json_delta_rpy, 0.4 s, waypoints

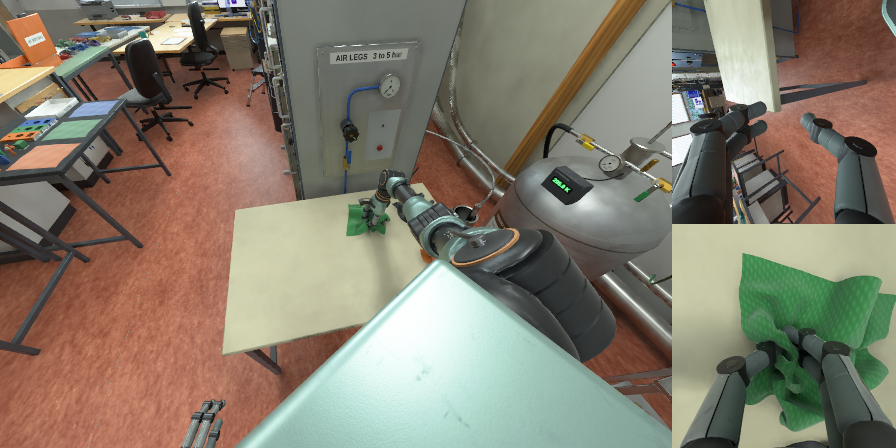R 508 -556 801, 17 21 -96, 88 -47 5, 0, tips 0 -6 146, 12 6 147, -12 7 147. L 285 159 859, 59 -53 -61, -45 41 -79, 37, tips 0 28 146, 12 -27 146, -12 -26 146. Base. Head -40 50. Camera 111 -50 1541, 49 -41 -77, -64 -77 0

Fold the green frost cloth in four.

{"right": {"position": {"x": -17.5, "y": 30.7, "z": 3.5}, "rotation": {"roll": 0.0, "pitch": 0.2, "yaw": 1.5}, "thumb": {"thumb_x": 0.0, "thumb_y": 13.1, "thumb_z": -6.1}, "index": {"index_x": 0.0, "index_y": -11.2, "index_z": -5.1}, "middle": {"middle_x": 0.0, "middle_y": -11.2, "middle_z": -5.0}}, "left": {"position": {"x": 0.2, "y": -0.3, "z": 0.0}, "thumb": {"thumb_x": 0.0, "thumb_y": 0.3, "thumb_z": 0.1}, "index": {"index_x": 0.0, "index_y": 0.0, "index_z": 0.6}, "middle": {"middle_x": 0.0, "middle_y": 0.0, "middle_z": 0.6}}}
